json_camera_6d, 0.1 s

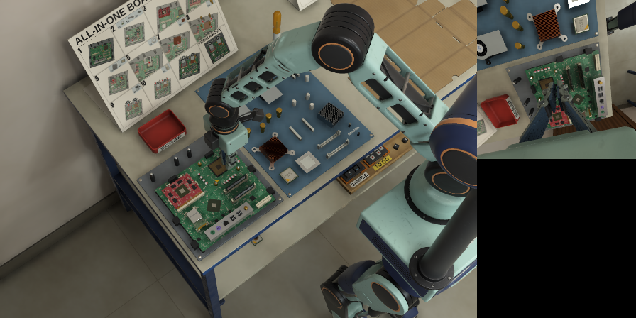R -26 4 1618, 3 47 88, 61 69 -39, 5. Base. Camera 1521, -2 -47 -88
{"arm": {"position": [-0.026, 0.004, 1.618], "rotation": [0.794, -0.545, 0.267, 0.607, 0.693, -0.389], "gripper": 0.005}, "base": [0.000, 0.000, 0.000]}

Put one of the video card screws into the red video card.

{"arm": {"position": [-0.077, 0.020, 1.610], "rotation": [0.794, -0.543, 0.273, 0.608, 0.695, -0.384], "gripper": 0.000}, "base": [0.000, 0.000, 0.000]}
